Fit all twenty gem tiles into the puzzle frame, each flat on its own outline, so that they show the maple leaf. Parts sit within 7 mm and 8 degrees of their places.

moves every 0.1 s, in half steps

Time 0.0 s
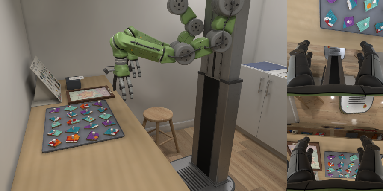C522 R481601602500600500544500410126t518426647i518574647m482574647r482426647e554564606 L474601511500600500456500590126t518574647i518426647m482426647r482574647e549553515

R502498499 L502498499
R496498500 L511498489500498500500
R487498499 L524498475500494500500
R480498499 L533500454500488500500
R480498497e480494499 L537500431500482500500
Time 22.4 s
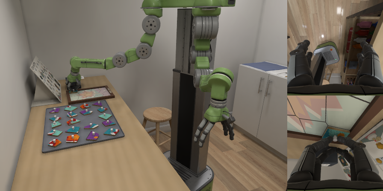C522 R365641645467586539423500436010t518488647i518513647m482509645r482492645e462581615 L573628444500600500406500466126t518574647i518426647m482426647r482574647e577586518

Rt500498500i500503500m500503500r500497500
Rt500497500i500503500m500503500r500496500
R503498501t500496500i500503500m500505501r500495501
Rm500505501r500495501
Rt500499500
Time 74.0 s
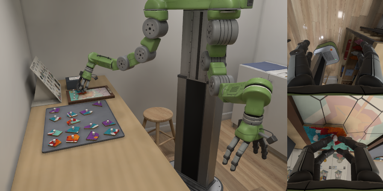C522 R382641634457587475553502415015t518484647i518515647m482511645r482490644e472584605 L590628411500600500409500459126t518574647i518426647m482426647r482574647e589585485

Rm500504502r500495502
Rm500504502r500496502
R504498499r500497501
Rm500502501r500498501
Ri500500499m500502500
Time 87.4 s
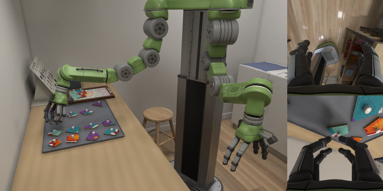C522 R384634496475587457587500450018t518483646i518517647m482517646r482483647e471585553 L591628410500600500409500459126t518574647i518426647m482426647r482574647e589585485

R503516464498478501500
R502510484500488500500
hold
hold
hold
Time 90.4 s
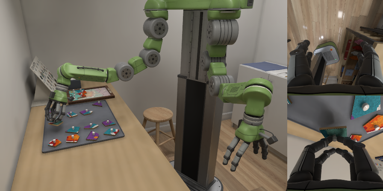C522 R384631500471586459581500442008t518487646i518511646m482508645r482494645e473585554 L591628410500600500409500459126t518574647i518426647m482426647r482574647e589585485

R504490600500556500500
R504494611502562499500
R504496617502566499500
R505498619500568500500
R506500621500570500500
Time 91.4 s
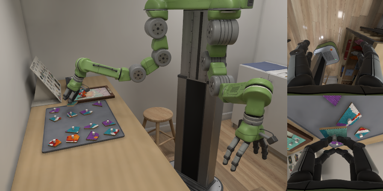C522 R386630562452587512475500403008t518487646i518511646m482508645r482494645e491591567 L591628411500600500409500459126t518574647i518426647m482426647r482574647e589585485

R507500620502568499500
R507500620502568499500
R508500622502570499500
R509502619502568499500
R509504613502566499500
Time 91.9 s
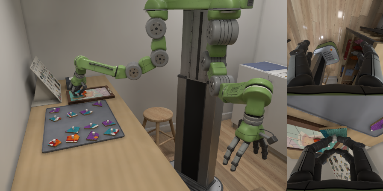C522 R389630594468587538424501435008t518487646i518511646m482508645r482494645e486589571 L591628411500600500409500459126t518574647i518426647m482426647r482574647e589585485

R510508606502562499500
R509514591500554500500
R507520571500542500500
R506526541500528500500
R505528517502514499500
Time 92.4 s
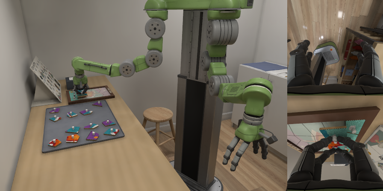C522 R391636612485587547405501468008t518487646i518511646m482508645r482494645e477586576 L590628411500600500409500459126t518574647i518426647m482426647r482574647e589585485

R504518505
R502506499
hold
hold
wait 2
R500500500500502500500
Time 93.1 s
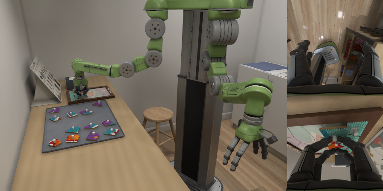C522 R391637612486587547405502469008t518487646i518511646m482508645r482494645e477586576 L591628411500600500409500459126t518574647i518426647m482426647r482574647e589585485

R502504499
R502506499
R503508501
R503508501
R503508501
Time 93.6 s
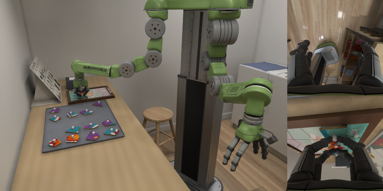C522 R391639612486587548405502470008t518487646i518511646m482508645r482494645e476587576 L591628411500600500409500459126t518574647i518426647m482426647r482574647e589585485

R499508498
R499506496
hold
Ri500495499
Rt500502500i500499500m500499500r500501500
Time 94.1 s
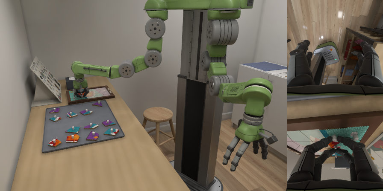C522 R391641612486587548405502470008t518487646i518511647m482508645r482494645e476587576 L590628411500600500409500459126t518574647i518426647m482426647r482574647e589585485

R502500499t500499500i500501500m500501500r500499500
Rt500498500m500502500r500498500
Rt500498500i500502500m500502500r500498500
R501500502t500498500i500503500m500503500r500497500
Rt500497500i500504500m500503500r500497500
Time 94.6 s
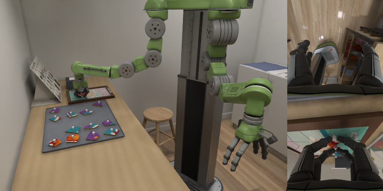C522 R390641612486587548405502470012t518485647i518513647m482510645r482492645e476587576 L591628411500600500409500459126t518574647i518426647m482426647r482574647e589585485

Rm500503500r500496500
R503494501t500499500
R503480501
R500466496500496500500m500502501r500496501
R495462476500482500500m500503501r500496501
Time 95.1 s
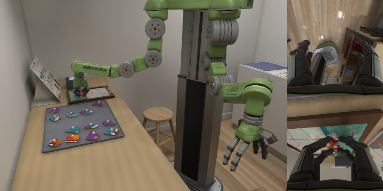C522 R390638612486587547405502469018t518483647i518517647m482513645r482488645e476586576 L590628411500600500409500459126t518574647i518426647m482426647r482574647e589585485

R488468455500466500500r500496501
R481478432500454500500m500502501r500497501
R477486417500446500500
R475490406498440501500
R474494403498438501500m500501500
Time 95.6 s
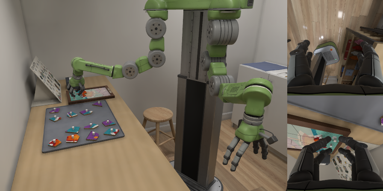C522 R385633593468587538426502433018t518483647i518517647m482516647r482484647e481588572 L591628411500600500409500459126t518574647i518426647m482426647r482574647e589585485

R473498401499436503500
R473498401499436503500
R474498398498436501500
R474498398498436501500
R475500400500436500500
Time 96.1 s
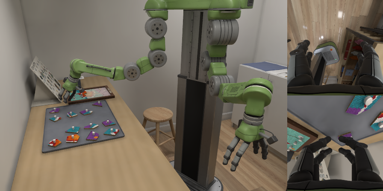C522 R377632568453587516469501405018t518483647i518517647m482517647r482484647e482589568 L591628411500600500409500459126t518574647i518426647m482426647r482574647e589585485

R475500400498436501500
R474502405498438501500
R477504412498442501500
R483506425498450501500
R485508437498458501500
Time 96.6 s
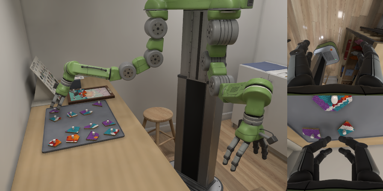C522 R371633543451587489523501403018t518483647i518517647m482517647r482484647e476587564 L591628411500600500409500459126t518574647i518426647m482426647r482574647e589585485

R490512454498468501500
R495514472498476501500
R499510487
R501502497500496500500
hold
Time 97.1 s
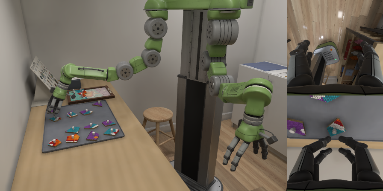C522 R369637533455586478544500410018t518483647i518517647m482517647r482484647e473586563 L591628411500600500409500459126t518574647i518426647m482426647r482574647e589585485

hold
R501512504
R501526504
R501528504
R501520502t500504500i500497500m500497500r500503500
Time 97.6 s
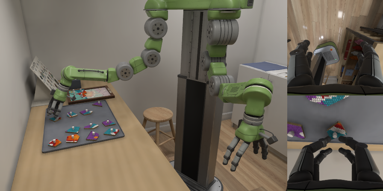C522 R369640533455587478544500410018t518483647i518517647m482517647r482484647e473587563 L591628411500600500409500459126t518574647i518426647m482426647r482574647e589585485

R501514502t500506500i500495500m500495500r500505500
R503508501t500506500i500495500m500495500r500505500
Rt500503499i500496499m500496499r500503499
Rt500505498i500492497m500493497r500507497
hold
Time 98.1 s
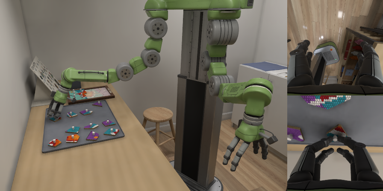C522 R369643534455586478544500410009t518488647i518513647m482512646r482489646e473588563 L591628411500600500409500459126t518574647i518426647m482426647r482574647e589585485

Rt500505498m500495498
R500496500
R501490502t500505498
R503480501
R503470501
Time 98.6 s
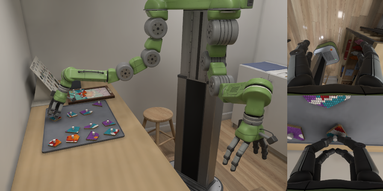C522 R369642534455587478544500410008t518488647i518512647m482507644r482493644e473587563 L591628411500600500409500459126t518574647i518426647m482426647r482574647e589585485

R502462499
R500460500
R501472502
R501490502
hold
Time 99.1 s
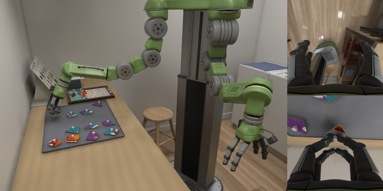C522 R369634534455586478544500410008t518488647i518512647m482507644r482493644e472586563 L591628411500600500409500459126t518574647i518426647m482426647r482574647e589585485

hold
R505486517500510500500
R509476537500522500500
R512478562500532500500
R515484580500540500500
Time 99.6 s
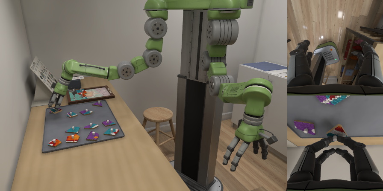C522 R370631541452586484531500405008t518488647i518512647m482507644r482493644e475586565 L591628411500600500409500459126t518574647i518426647m482426647r482574647e589585485

R518490598500548500500
R519492611500556500500
R522496618500558500500
R523498620500560500500
R523498620500560500500
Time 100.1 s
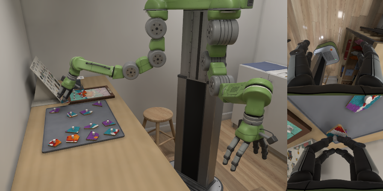C522 R375630570450586508483499401008t518488647i518512647m482507644r482493644e482588570 L591628411500600500409500459126t518574647i518426647m482426647r482574647e589585485

R523500620502560499500
R523500622502560499500
R525500621502560499500
R525498621502560499500
R525498621500560500500
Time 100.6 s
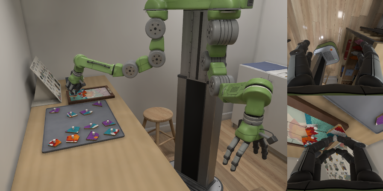C522 R381630602462587533435500424008t518488647i518512647m482507644r482493644e481587576 L591628411500600500409500459126t518574647i518426647m482426647r482574647e589585485

R525498621500562500500
R525500621502562499500
R525498621502560499500
R527500621500560500500e457478543
R527502614500558500500e456476546 Le500500500
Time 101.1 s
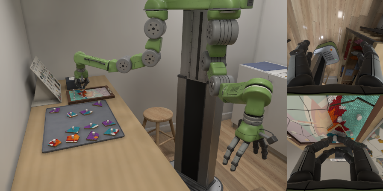C522 R387630631482587547407500465008t518488647i518512647m482507644r482493644e472581585 L590628411500600500409500459126t518574647i518426647m482426647r482574647e589585485

R525508604502554499500
R520512587502546499500
R516520567500538500500
R509524539501524502500
R506526515501512502500
